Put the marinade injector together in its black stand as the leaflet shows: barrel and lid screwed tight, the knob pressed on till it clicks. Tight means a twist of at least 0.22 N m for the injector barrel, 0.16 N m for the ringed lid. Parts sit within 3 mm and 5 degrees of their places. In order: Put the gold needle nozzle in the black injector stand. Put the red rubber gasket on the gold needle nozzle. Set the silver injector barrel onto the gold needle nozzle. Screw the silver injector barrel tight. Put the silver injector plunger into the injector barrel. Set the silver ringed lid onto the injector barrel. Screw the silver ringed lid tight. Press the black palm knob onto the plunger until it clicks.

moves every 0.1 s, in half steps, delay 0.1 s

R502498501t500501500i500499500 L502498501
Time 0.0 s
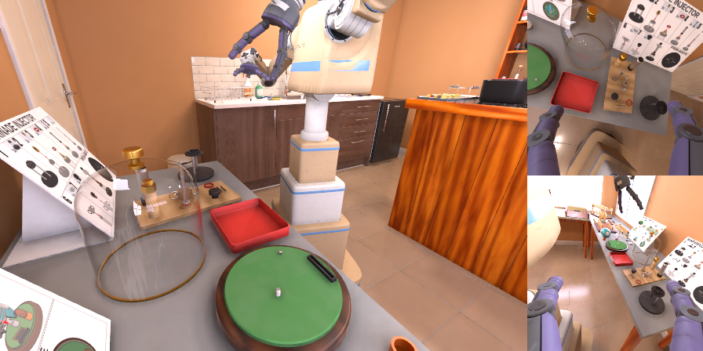C522 R488505534513530405402487482126t500426646i500574647e508506641 L495497402446583487434467567126t500575646i500426647e581434389

R502496501t500512500i500488500
R503492502 L503496502
R503490502t500510499i500490499
Rt500507499i500490499
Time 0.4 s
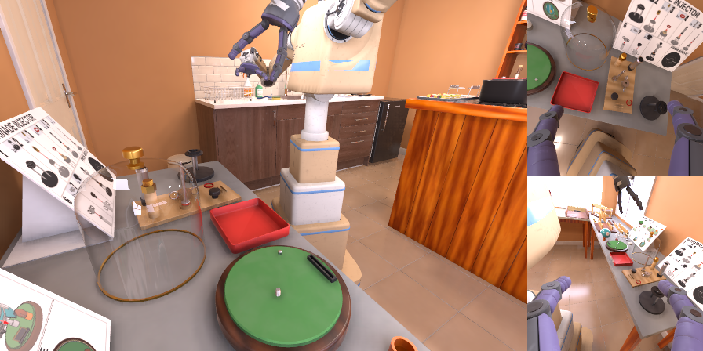C522 R488504534513530405402487482109t500437646i500562647e508506641 L495497402446583487434467567126t500575646i500426647e581434389

Rt500506500i500489500
Rt500505500i500488500
Rt500506500i500488500
Rt500507500i500488500
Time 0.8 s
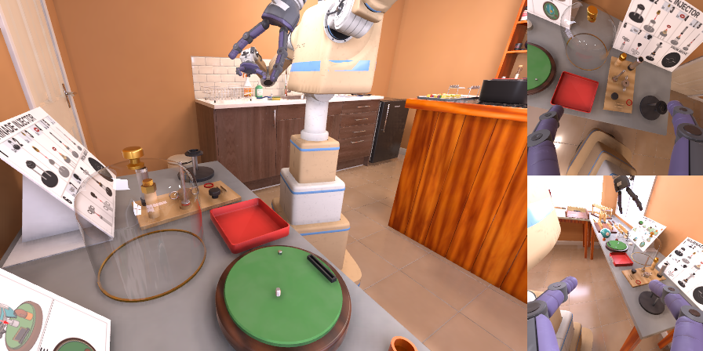C522 R488504534513530405402487482088t500445646i500549647e508505641 L495497402446583487434467567126t500575646i500426647e581434389

Rt500508500i500488500
R505496503t500508500i500488500
Rt500508500i500488500
Rt500508500i500495500
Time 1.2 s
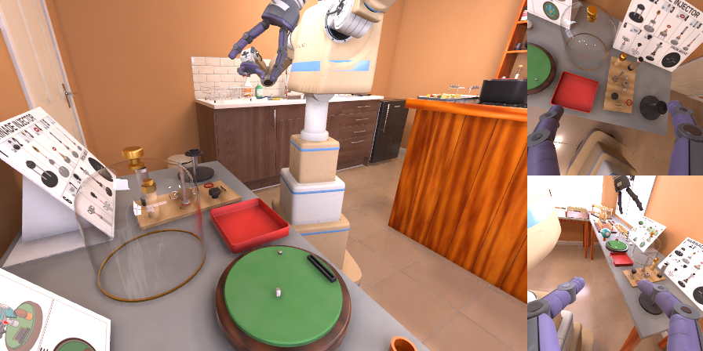C522 R489503534513530405402487482061t500456646i500533647e508505641 L495497402446583487434467567126t500575646i500426647e581434389

Rt500510500i500495500
Rt500512500i500496500
Rt500505500i500498500
Rt500510498i500482495
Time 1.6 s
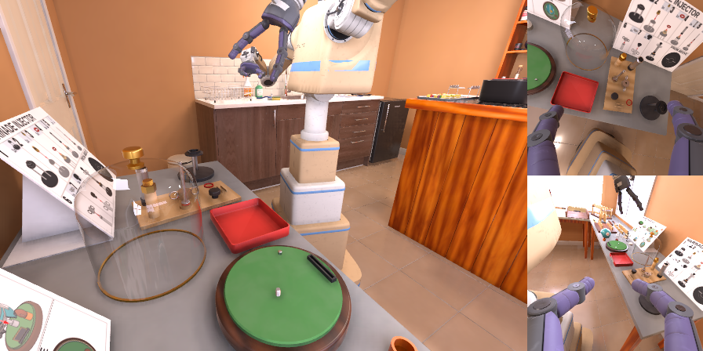C522 R489503534513530405402487482044t500467646i500528647e508505641 L495497402446583487434467567126t500575646i500426647e581434389

Rt500504500i500499500
R502500501t500511498i500486496 L502500501
R502510501t500500501i500507502e498506503 L502510501e498512499
R502526501e497518508 L502526501e498528499
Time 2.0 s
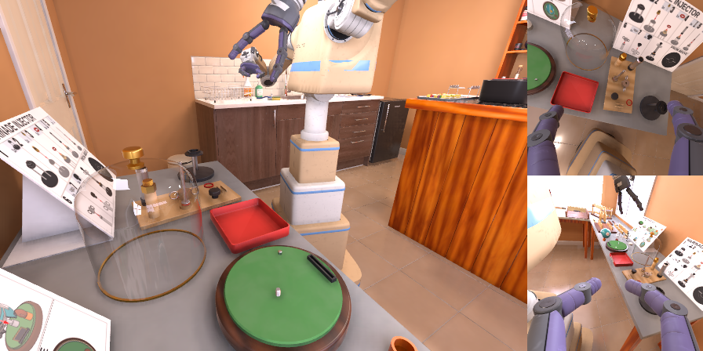C522 R489504534513530405402487482025t500476645i500518644e508505641 L495497402446583487434467567126t500575646i500426647e581434389

R501540503i500509502e498528511 L503540502e498542499
R502544504e499534509 L503544502e498546499
R503540502e497534508 L502540501e500544500
R503528502e496526507 L502526501e501532503
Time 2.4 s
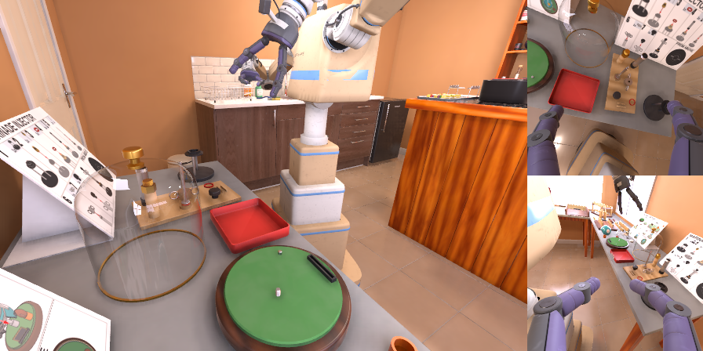C522 R488513535513530405402487482037t500473646i500526646e508510643 L495506403446583487434467567126t500575646i500426647e581442389

R502512501e495510504
hold
hold
hold
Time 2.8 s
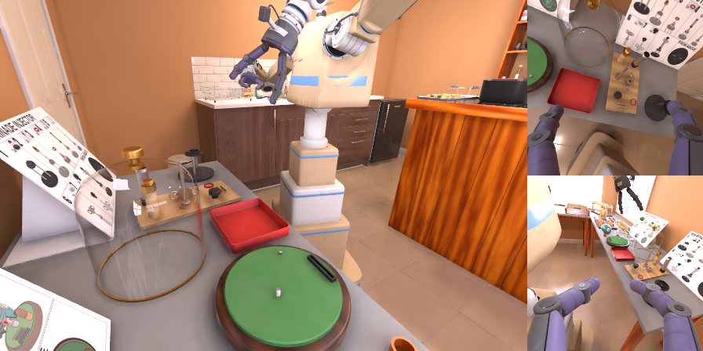C522 R489515535513530405402487482037t500473646i500527646e507513644 L495509403446583487434467567126t500575646i500426647e581446389

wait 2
R500498500
R496496495499498497500e489496495
R490496489497498493500e480492490
R482500484498496489500e472488489
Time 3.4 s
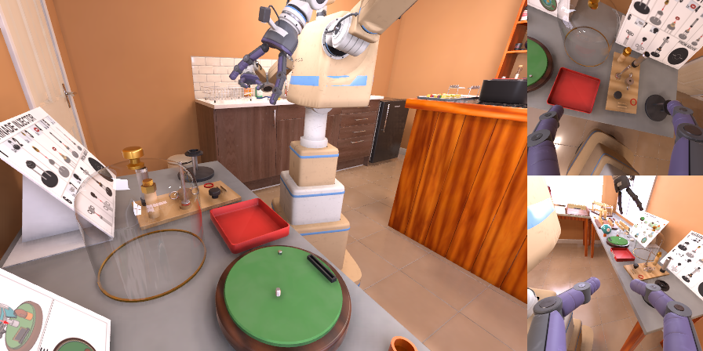C522 R488515534514529405402487482037t500473646i500527646e507513644 L495509403446583487434467567126t500575646i500426647e581446389

R475504479500496488500e462482485
R468504476502496487500e457474482
R459510478503498488500e455468480
R449518479506500487500e452460478
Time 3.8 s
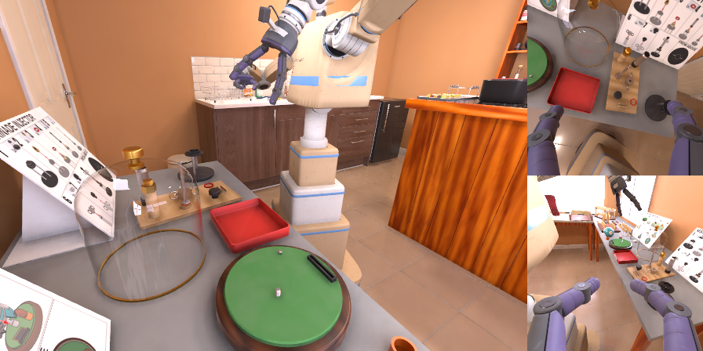C522 R483516529519527406402496479037t500473646i500527646e499509641 L495509402446583487434467567126t500575646i500426647e581446389

R439526484510502488500e450452477
R431530493513504492500e452444478
R423532505517508497500e459440483
R414532518520512499500e463436483 L503498502
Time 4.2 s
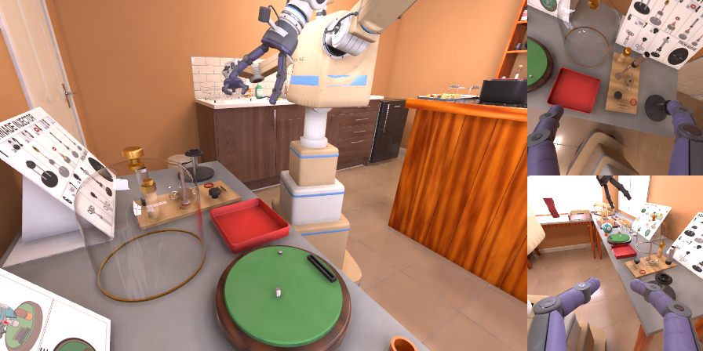C522 R467523526521533408402507480037t500473646i500527646e487496635 L495509402446583487434467567126t500575646i500426647e581446389

R408530531521514501500e470438483
R406524541520516506500e475436486
R412516547519516508500e485440490
R418508552518516509500e487446491
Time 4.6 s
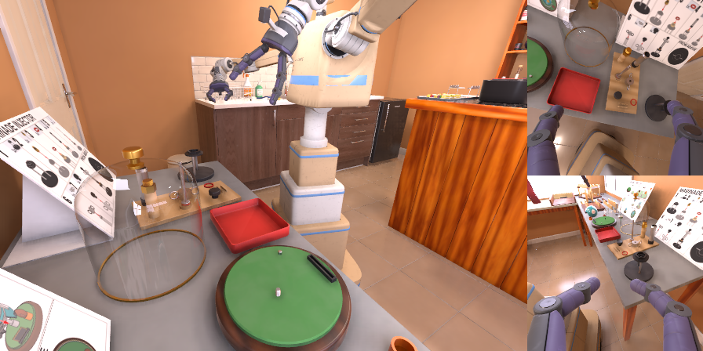C522 R450529531513544411401507489037t500473646i500527646e483486633 L495509402446583487434467567126t500575646i500426647e581446389

R428500551515514510500e493454493
R446496543513512509500e492464495
R463496531510508507500e494476494
R482496517e496490495
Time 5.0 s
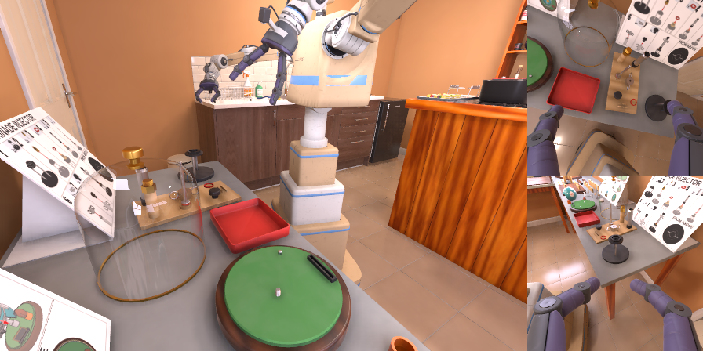C522 R434530541502554416400502499037t500473646i500527646e481477632 L495509403446583487434467567126t500575646i500426647e581446389

R496496507501502503500e498494499
Re497498501
hold
hold
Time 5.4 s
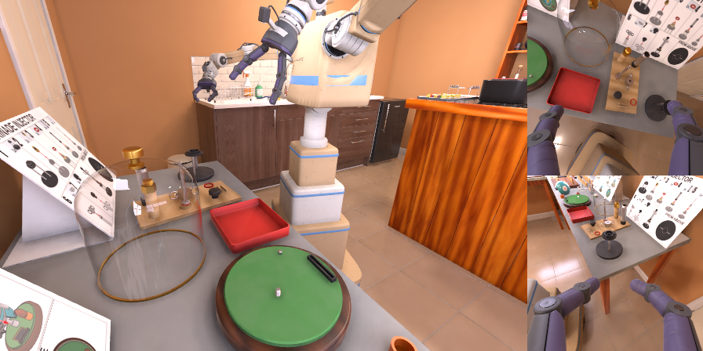C522 R431529544499555417400500501037t500473646i500527646e481475632 L495509403446583487434467567126t500575646i500426647e581446389

B501501501
B503507504
B507515508
B512524513
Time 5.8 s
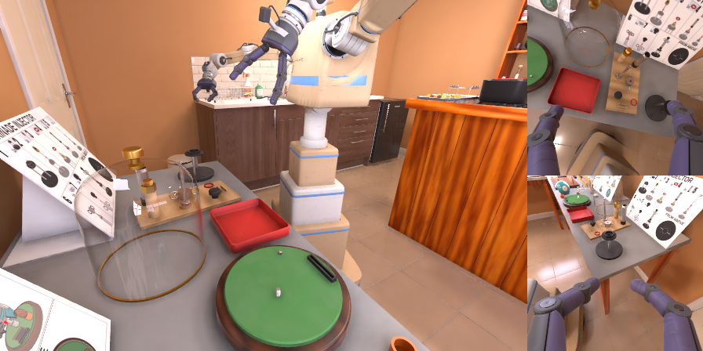C522 R431530542499555417400500501037t500473646i500527646e480475630 L495509402446583487433467567126t500575646i500426647e581446388

B516533518
B520541523
B523548527
B525553529
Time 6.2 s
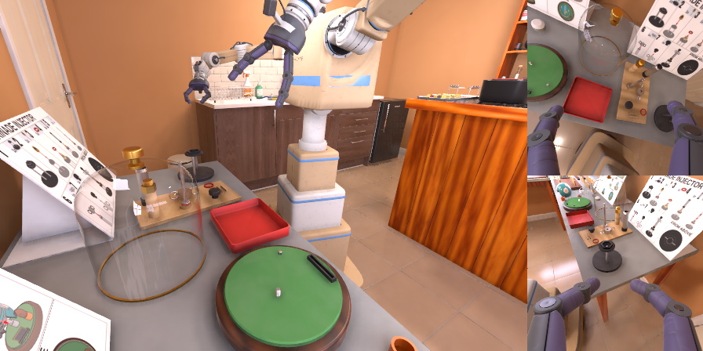C522 R426530521504555417400500496037t500473646i500527646e471475612 L497509384447583484430467563126t500575646i500426647e584447375

B527558532
B529562534
B529563535
B530565536
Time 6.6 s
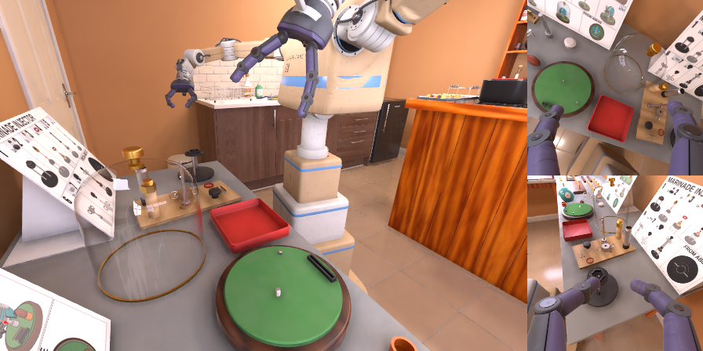C522 R420530478512555418401500485037t500473646i500527646e454475568 L505509349449583478424467556126t500575646i500426647e594446346

B529563535
B528561533
B527557531
B525552529
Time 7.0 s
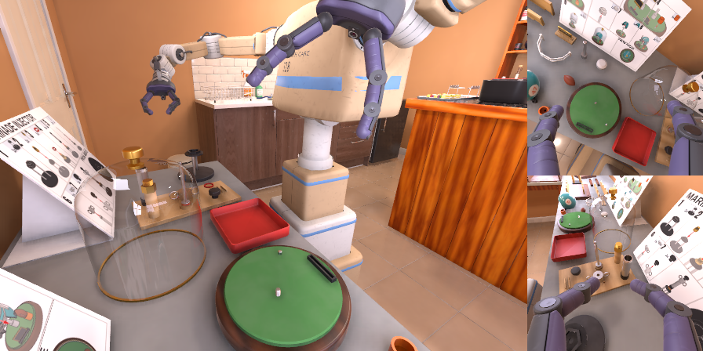C522 R419530436520555419403500475037t500473646i500527646e443475530 L517509316451583474419467548126t500575646i500426647e605447322

L503496503 B521544525
B517537520
B514529516
R501498504500500500500 B510520511
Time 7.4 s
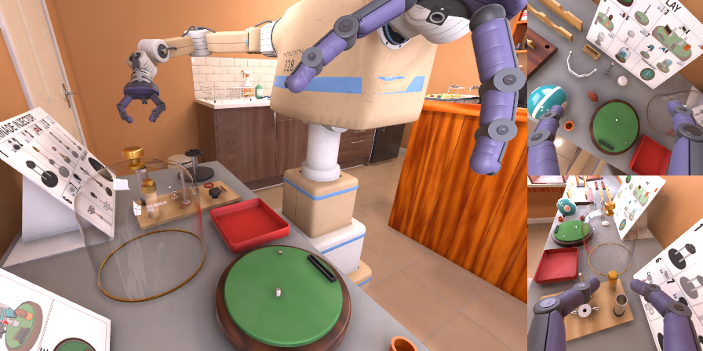C522 R420530407526555421405500469037t500473646i500527646e439475505 L526509294453583470415467542126t500575646i500426647e613446309

B506512507
hold
hold
hold
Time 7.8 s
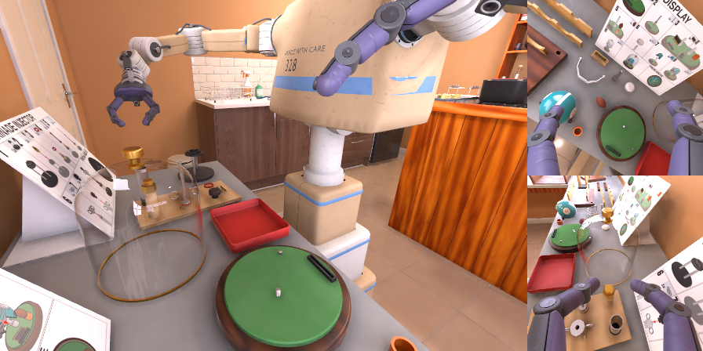C522 R421530400527556422406500467037t500473646i500527646e438475500 L529509289454583470415467541126t500575646i500426647e615446306

hold
hold
hold
hold
